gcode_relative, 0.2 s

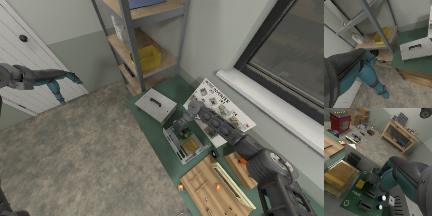R 482 -53 130, 0 -4 -100, -70 72 -3, 6, tips 15 32 124, 15 62 125, 7 44 63, -10 42 56. L 446 459 462, 0 0 -100, -100 0 0, 96, tips 15 12 123, 21 -106 124, 4 -106 125, -13 -107 122. Base. Head 11 59. Camera 227 14 826, 51 10 -86, 20 -98 0

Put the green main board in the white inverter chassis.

T1 G91 G1 X0.8 Y1.1 Z-26.3 A0.0 B0.0 C0.0 S0.0
